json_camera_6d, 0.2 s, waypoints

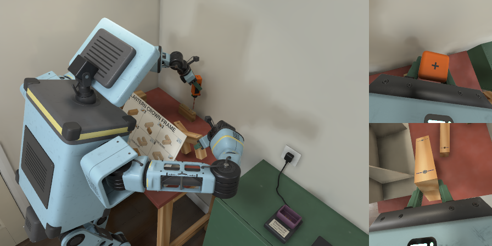R 74 104 1330, -44 34 83, 74 -38 55, 38. L 75 -204 1525, 55 51 66, 27 64 -72, 42. Base. Camera 1072, 8 -76 -65
{"right": {"position": [0.074, 0.104, 1.330], "rotation": [-0.508, -0.857, 0.085, 0.740, -0.384, 0.552], "gripper": 0.038}, "left": {"position": [0.075, -0.204, 1.525], "rotation": [0.788, -0.576, -0.219, 0.267, 0.640, -0.720], "gripper": 0.042}, "base": [0.000, 0.000, 0.000]}

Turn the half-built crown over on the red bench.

{"right": {"position": [0.070, 0.090, 1.325], "rotation": [-0.569, -0.796, 0.204, 0.740, -0.388, 0.549], "gripper": 0.028}, "left": {"position": [0.074, -0.205, 1.524], "rotation": [0.787, -0.576, -0.220, 0.267, 0.640, -0.720], "gripper": 0.032}, "base": [0.000, 0.000, 0.000]}
